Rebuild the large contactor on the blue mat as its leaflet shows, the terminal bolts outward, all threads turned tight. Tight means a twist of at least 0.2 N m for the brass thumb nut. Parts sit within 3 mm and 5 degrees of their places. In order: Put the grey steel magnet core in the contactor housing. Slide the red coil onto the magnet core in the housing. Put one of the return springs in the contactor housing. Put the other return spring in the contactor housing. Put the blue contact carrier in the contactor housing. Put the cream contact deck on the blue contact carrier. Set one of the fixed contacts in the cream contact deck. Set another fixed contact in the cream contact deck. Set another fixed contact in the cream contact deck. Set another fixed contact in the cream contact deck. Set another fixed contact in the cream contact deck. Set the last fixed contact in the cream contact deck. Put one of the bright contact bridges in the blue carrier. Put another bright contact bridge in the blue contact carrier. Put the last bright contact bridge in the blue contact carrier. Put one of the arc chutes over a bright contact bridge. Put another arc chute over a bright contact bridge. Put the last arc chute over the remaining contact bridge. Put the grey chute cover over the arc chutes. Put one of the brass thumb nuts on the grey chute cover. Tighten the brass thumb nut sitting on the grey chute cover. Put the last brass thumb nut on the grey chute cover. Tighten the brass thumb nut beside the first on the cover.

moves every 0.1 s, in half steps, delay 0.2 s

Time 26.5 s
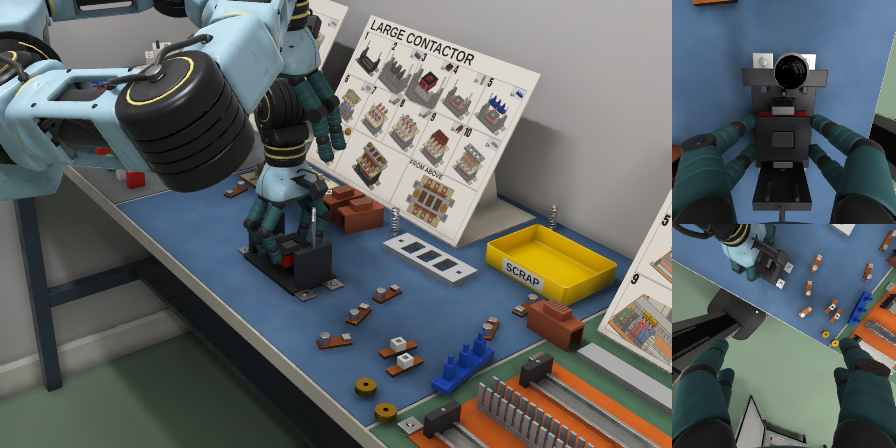C528 R485598491499600500592501461112t519434631i519566631m481566631r481434631e468567420 L485660534504600493421499439055t519535630i519464631m481464631r481535631e437575593

Lt500501500
L498498500t500501501
L498486500t500501501
L498470500
L496440502500504500500
L494410503500512502500
L489382507502540502500
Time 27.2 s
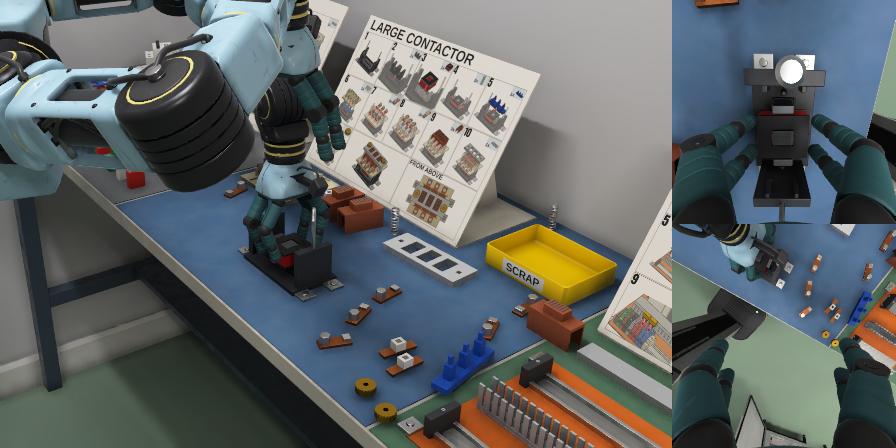C528 R485598491499600500592501461112t519434631i519566631m481566631r481434631e468567420 L485657534504600493421499439057t519536631i519463631m481464631r481536631e437573593

L479370509506572501500
L471382513508600501500e484450514
L467406514510614501500
L469434514510612501500
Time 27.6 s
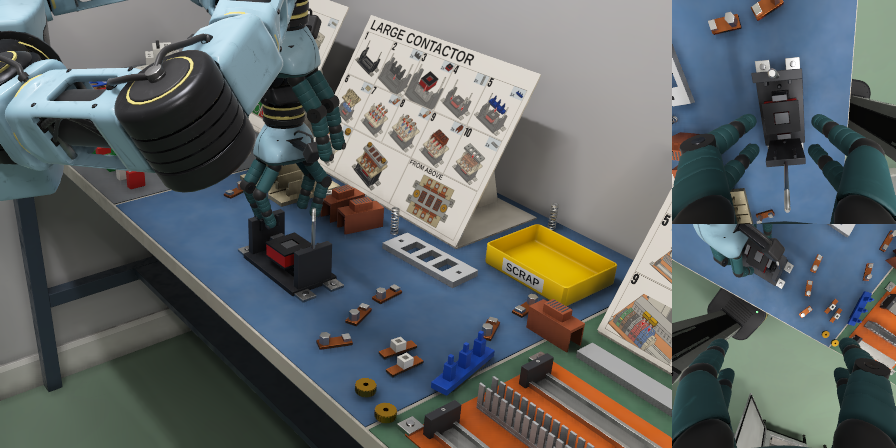C528 R485598491499600500592501461112t519434631i519566631m481566631r481434631e468567420 L483640535502600494409500458057t519536631i519463631m481464631r481536631e434565596

L471456513508602501500
L477472511506580501500
L483482508504556500500
L489490505504534500500
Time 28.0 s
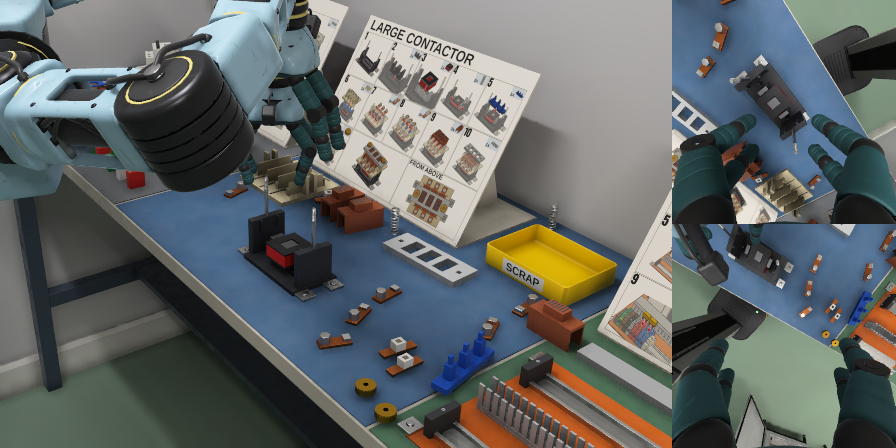C528 R485598491499600500592501461112t519434631i519566631m481566631r481434631e468567420 L479630537500600498401500515057t519536631i519463631m481464631r481536631e432562599

hold
L496496500
L498498500500502500500
hold
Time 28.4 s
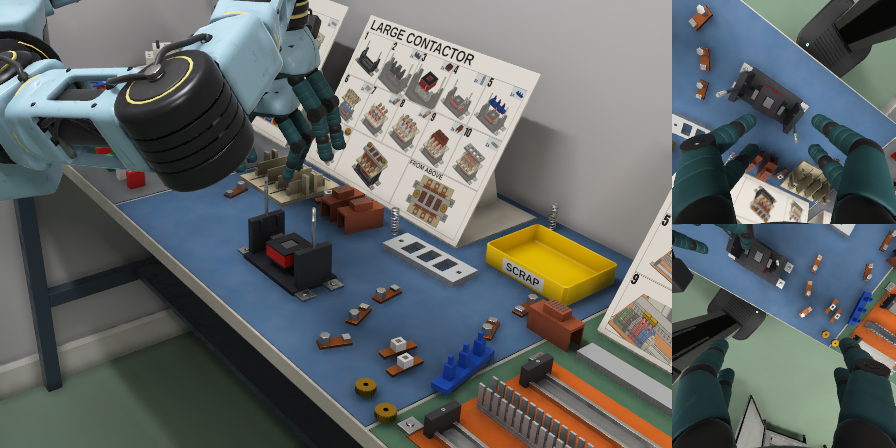C528 R485598491499600500592501461112t519434631i519566631m481566631r481434631e468567420 L477628538500600500406500534057t519536631i519463631m481464631r481536631e432562599

hold
hold
B505501499
B515504498
B526507497
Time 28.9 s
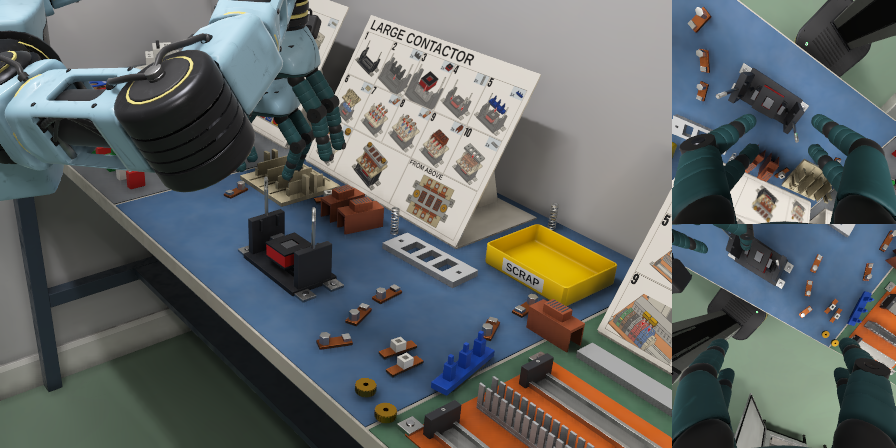C528 R485598491499600500592501461112t519434631i519566631m481566631r481434631e469567421 L477628538500600500406500535057t519536631i519463631m481464631r481536631e433562599

B536509496
B544511495
B549512494
B551513494
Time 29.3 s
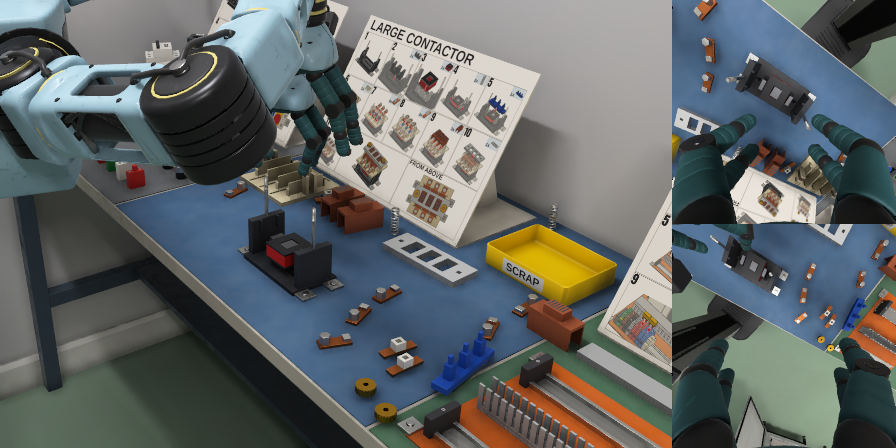C528 R494598497500600500592501461112t519434631i519566631m481566631r481434631e480567428 L487628544500600500407500536057t519536631i519463631m481464631r481536631e445562607

B550513494
B547512494
B541510495
B532508496
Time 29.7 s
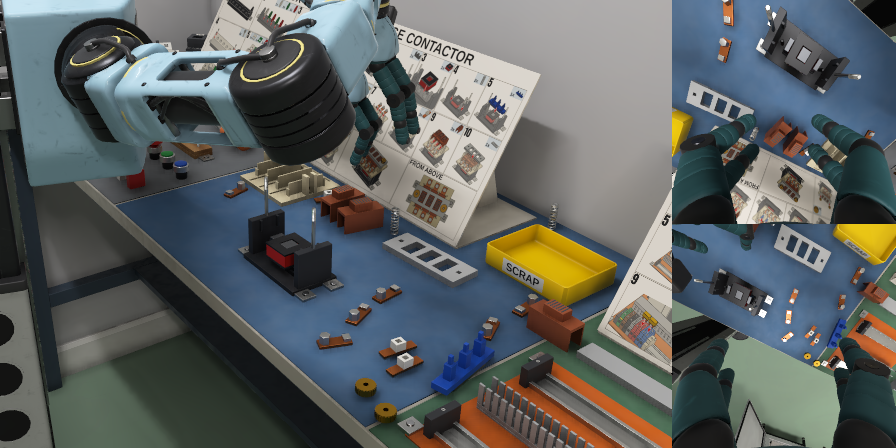C528 R512598508499600500591501459112t519434631i519566631m481566631r481434631e495567439 L506628555500600500407500537057t519536631i519463631m481464631r481536631e465562619

B521505497
B510502499
hold
hold
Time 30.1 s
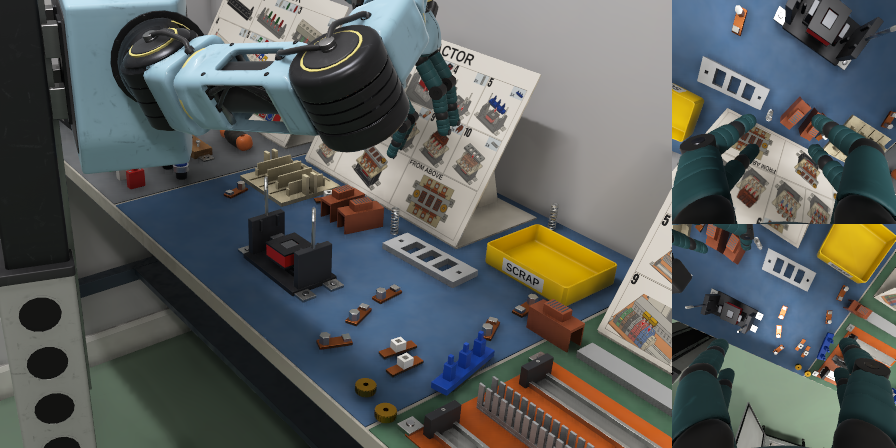C528 R523598515499600500591501458112t519434631i519566631m481566631r481434631e503567444 L517628562500600500408500538057t519536631i519463631m481464631r481536631e474562624

hold
hold
hold
hold
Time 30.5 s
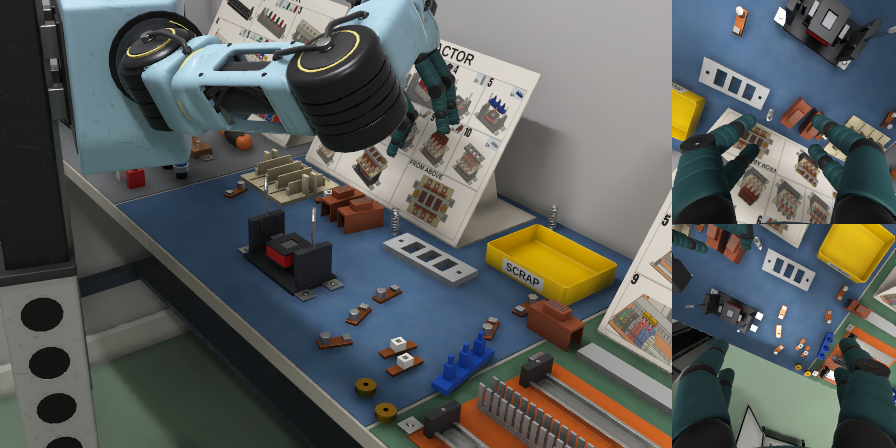C528 R522598514500600500591501458112t519434631i519566631m481566631r481434631e503567444 L516628561500600500408500538057t519536631i519463631m481464631r481536631e474562624

hold
hold
R510484503504502498500t500509500i500491500m500491500r500509500 L505516505t500490500i500510500m500509500r500491500
R531474506509504495500t500512500i500488500m500488500r500512500 L516536514t500488500i500512500m500512500r500488500
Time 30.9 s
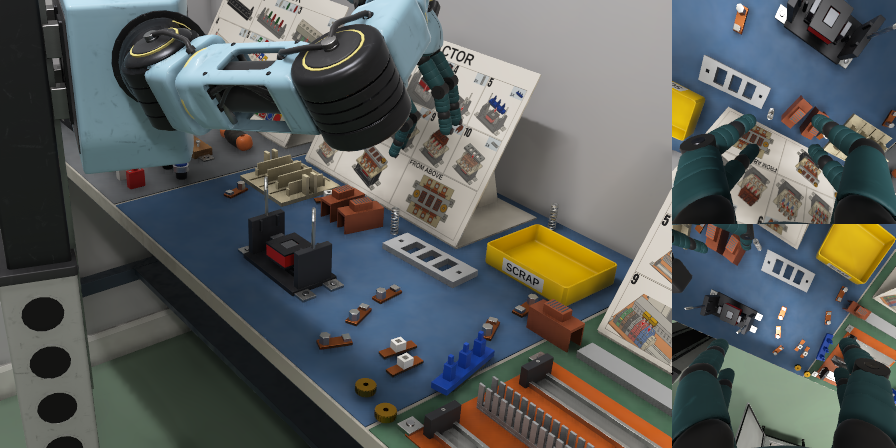C528 R522598514499600500591501458112t519434631i519566631m481566631r481434631e503567444 L517628561500600500408500538057t519536631i519463631m481464631r481536631e474562624

R576488511523510489500t500511500i500489500m500489500r500511500 L531570526t500488500i500512500m500512500r500488500
R615516515534514482500t500511499i500490499m500490499r500510499 L542596535t500493500i500511500m500511500r500489500
R643550515542518477500t500511500i500489500m500489500r500511500 L547606537t500495500i500505500m500505500r500495500
R655572514545518472500t500511500i500489500m500489500r500511500 L544600535t500496500i500504500m500505500r500496500
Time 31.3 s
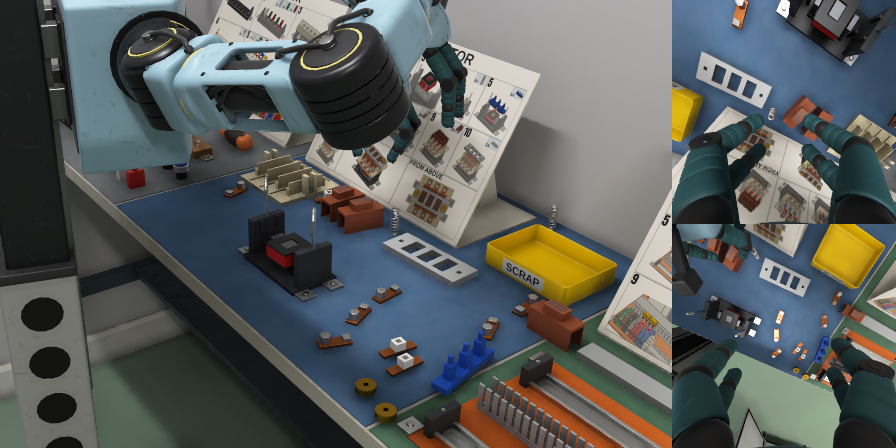C528 R529596515502600507590501455092t519446631i519555632m481555632r481445632e503568444 L520634563500600500408500538034t519524631i519474631m481475631r481525631e475567624

R652594512543518471500t500512500i500488500m500488500r500512500 L534580528t500497499i500503499m500503499r500497499
R645610513541518469500t500512500i500489500m500489500r500511500 L523556521t500492497i500512496m500512496r500488496
R635622516537518469500t500512500i500489500m500489500r500511500e497540492 L512532513t500497499i500503499m500503499r500497499
R626626525535516472500t500512500i500488500m500488500r500512500e511536509 Lt500494499i500509498m500509498r500491498
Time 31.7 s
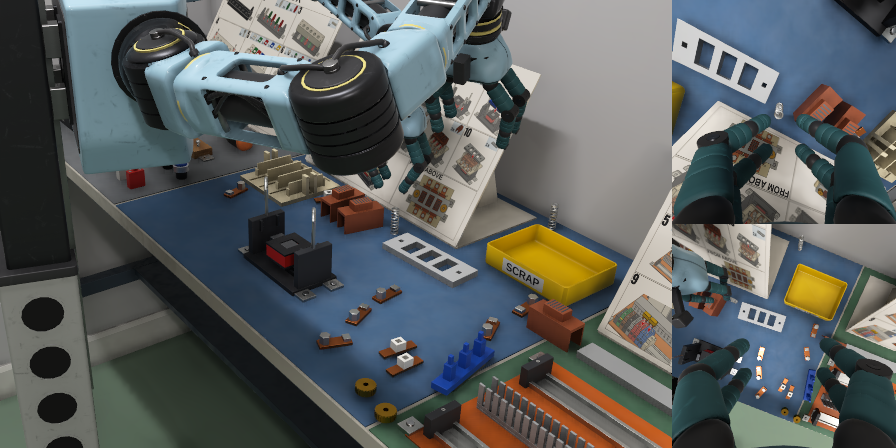C528 R553607518516595529585502447066t519460631i519542631m481542631r481458631e502575441 L527649568499600500408500538024t519519631i519480630m481480630r481520630e477575623

R613622555529514476500t500512500i500488500m500488500r500512500 Lt500503502i500496502m500495502r500505502
R599610589522510481500t500512500i500488500m500488500r500512500
R580592628512506486500t500505500i500488500m500488500r500512500 L498500502m500494502r500506502
R563576654507504491500t500504500i500494500m500494500r500506500
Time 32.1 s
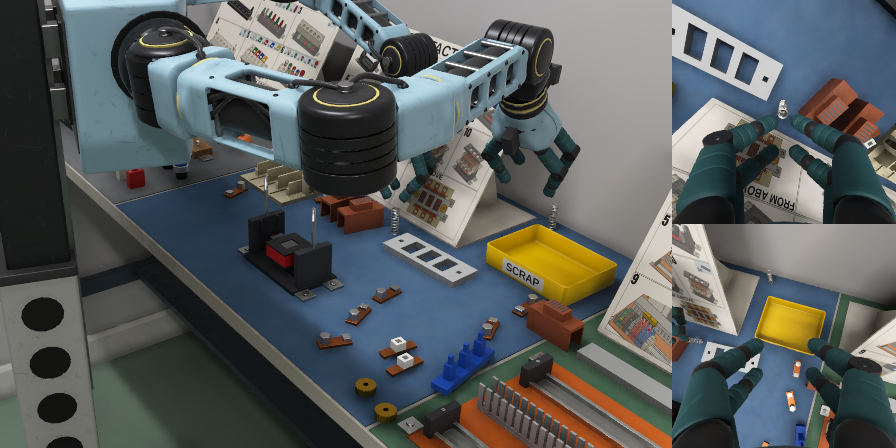C528 R573626524530585543580501441038t519475631i519529632m481529632r481471631e506580445 L528652569500600500408500538015t519516630i519485629m481485629r481515629e477576623

R550564669i500498499m500498499r500502499
R542558670t500506499i500494498m500494498r500506498
R537554659t500501500i500498500m500498500r500502500
R530550637
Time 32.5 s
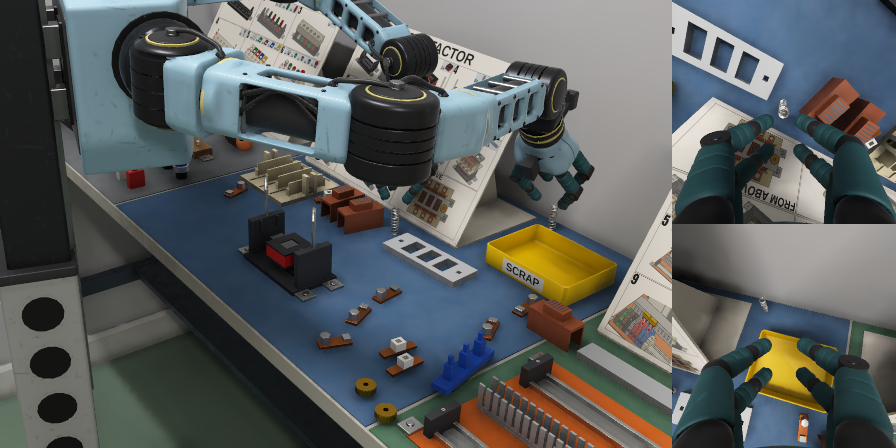C528 R584638546534583545579501439025t519481631i519521631m481521631r481479631e518584466 L528652570500600500408500538021t519518631i519481631m481481631r481519631e477576623

R520548600
R510542563
R502530532
hold
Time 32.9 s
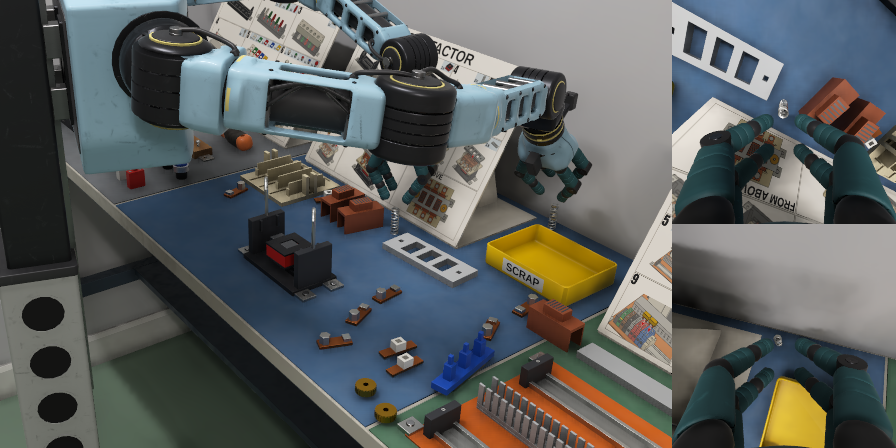C528 R590647566534582545579501439022t519481631i519519631m481519631r481481631e521589485 L528652570500600500408500538021t519519631i519481631m481481631r481519631e477576623

hold
hold
hold
hold
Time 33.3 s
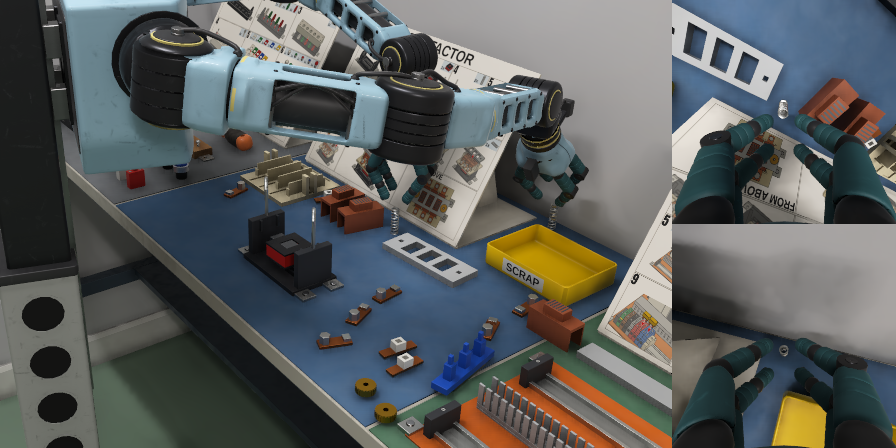C528 R590649569535582545579500439022t519481631i519519631m481519631r481481631e521590487 L528652569500600500408500538021t519519631i519481631m481481631r481519631e477576623

L498512500
L500524500
L500532500
L498528500
L496520502
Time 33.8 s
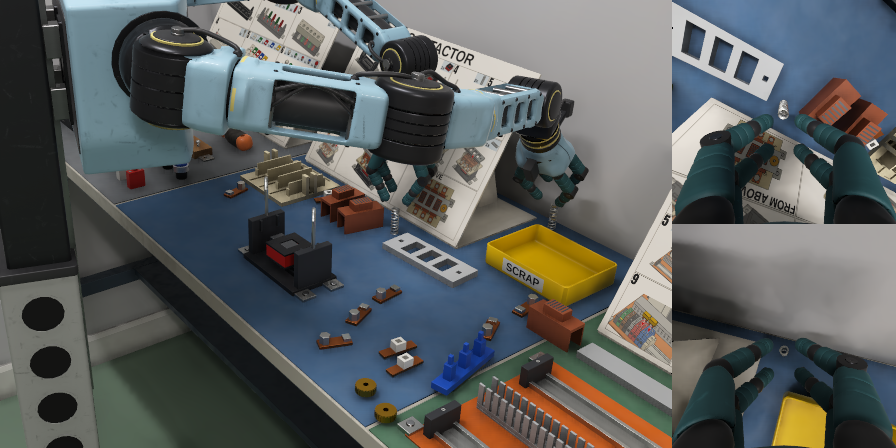C528 R590650569535582545579500439022t519481631i519519631m481519631r481481631e521590487 L528654569500600500408500538021t519519631i519481631m481481631r481519631e477578622

hold
hold
L498500500
hold
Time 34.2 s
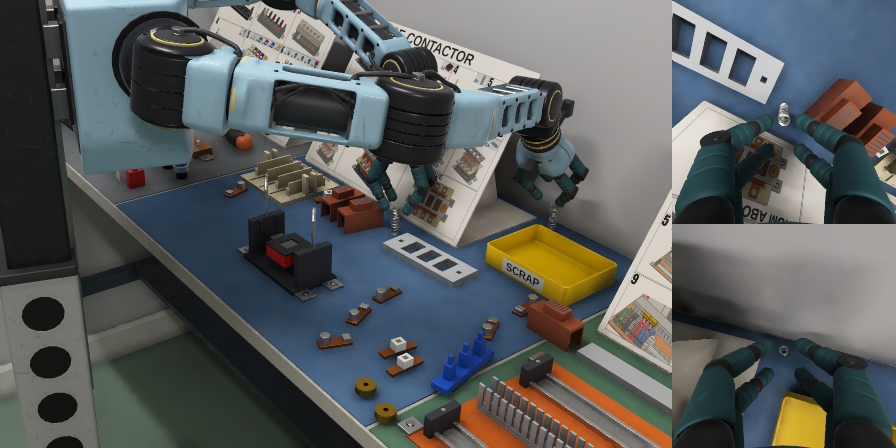C528 R590650569535582545579500439022t519481631i519519631m481519631r481481631e521590487 L528658570500600500408500538021t519519631i519481631m481481631r481519631e477579622

hold
Lt500495500i500504500m500504500r500496500
L498500500500502500500
Lt500495500m500504500r500496500
Lt500495500i500504500m500504500r500496500
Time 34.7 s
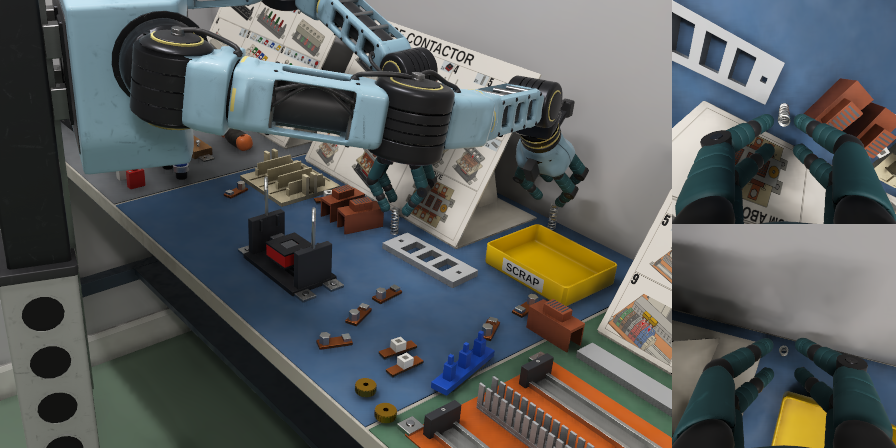C528 R590650569535582545579500439022t519481631i519519631m481519631r481481631e521590487 L528658569500600500408500538016t519515631i519484631m481483631r481517631e477579622

Lt500495500i500504500m500504500r500496500
Lt500497500i500501500m500504500r500496500
Lt500500499i500499500m500504500r500496500
Lm500504500r500496500
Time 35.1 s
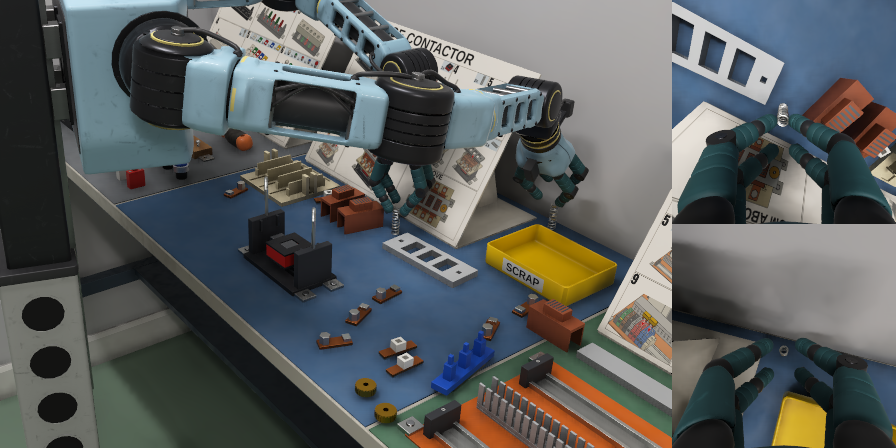C528 R590650569535582545579500439022t519481631i519519631m481519631r481481631e521590487 L528658569500600500408500539010t519511632i519485631m481488631r481512631e477579622

Lm500504500r500496500
Lm500504500r500496500
Lm500504500r500496500
Li500503500m500501500r500499500
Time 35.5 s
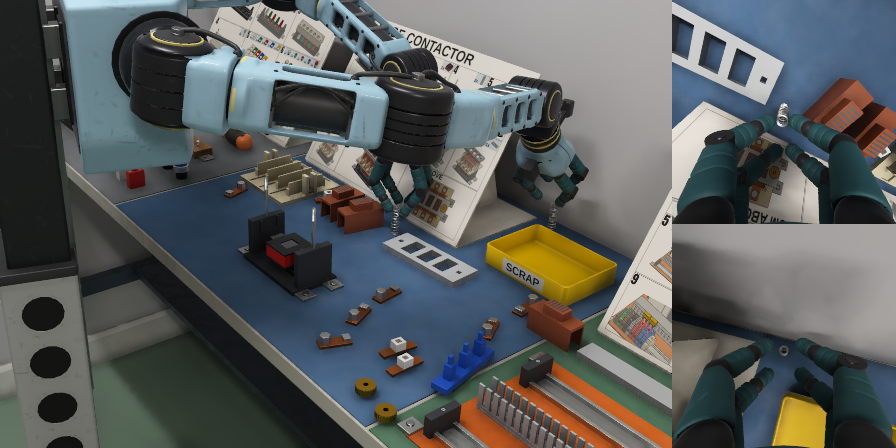C528 R590650569535582545579500439022t519481631i519519631m481519631r481481631e521590487 L528658569500600500408500539012t519512631i519484631m481492631r481508631e477579622

Lt500497499i500506498m500504498r500496498
L496496500
L496484500t500496499
L496466500500498500500
L490432497500494500500
